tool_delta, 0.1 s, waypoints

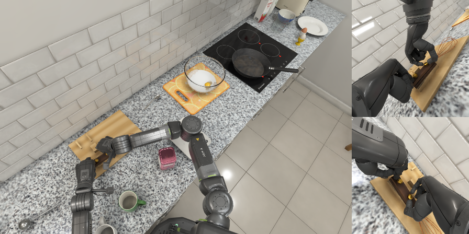R -243 1000 371, 1 100 1, -92 1 40, 10, tips 17 30 106, 18 65 107, 7 44 73, -10 40 65, -21 39 59. L -298 991 314, -11 86 51, 18 52 -84, 0, tips 21 -44 80, 17 -51 125, 6 -44 75, -10 -40 66, -22 -38 60. Base. Camera 1046, 8 85 52, 100 -10 0

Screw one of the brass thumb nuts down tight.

R499502500499501444499t499501500i500500500m500500500r500500500l500500501 L499510513497500500500t500500500i501504498m500500500r500500501l500500500 B500500500
